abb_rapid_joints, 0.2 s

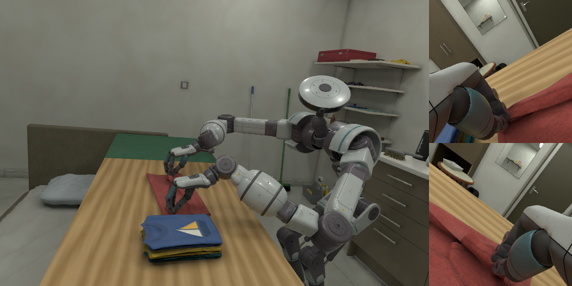R joints 120 51 -90 110 31 -63 74, 870 -183 54, 34 0 -94, 94 0 34, 0, tips 21 49 154, 30 64 155, 6 62 154. L joints 88 33 -44 98 21 -70 43, 940 161 38, 35 0 -94, -94 1 -35, 0, tips 20 -52 153, 30 -61 154, 6 -65 154. Torso joints 277. Base. Camera 1238 1171 551, -38 -90 -22, -92 37 11
T_ROB_R: MoveAbsJ [119.9,51.1,-89.5,109.7,30.7,-62.7,74.3], vmax, fine, tool0;
T_ROB_R: g_MoveTo 0.0;
T_ROB_R: Set_thumb [20.9,49.0,154.1];
T_ROB_R: Set_index [30.2,64.4,155.5];
T_ROB_R: Set_middle [6.3,62.5,154.1];
T_ROB_L: MoveAbsJ [88.2,33.4,-44.2,97.5,20.9,-70.0,43.1], vmax, fine, tool0;
T_ROB_L: g_MoveTo 0.0;
T_ROB_L: Set_thumb [20.1,-51.5,152.9];
T_ROB_L: Set_index [30.5,-60.7,154.3];
T_ROB_L: Set_middle [5.9,-65.0,154.1];
Set_torso [277.4];
Set_base [0.0,0.0,0.0];

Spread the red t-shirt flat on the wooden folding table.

T_ROB_R: MoveAbsJ [120.6,51.3,-90.7,110.3,30.4,-62.5,75.3], vmax, fine, tool0;
T_ROB_R: Set_thumb [26.4,87.4,136.3];
T_ROB_R: Set_index [28.2,37.7,142.8];
T_ROB_R: Set_middle [6.9,52.0,148.4];
T_ROB_L: MoveAbsJ [88.3,33.4,-44.1,97.6,20.9,-70.1,43.1], vmax, fine, tool0;
T_ROB_L: Set_thumb [25.4,-85.6,137.0];
T_ROB_L: Set_index [28.2,-38.2,142.9];
T_ROB_L: Set_middle [6.8,-53.9,148.2];
Set_torso [276.0];
Set_base [0.0,0.1,0.0];
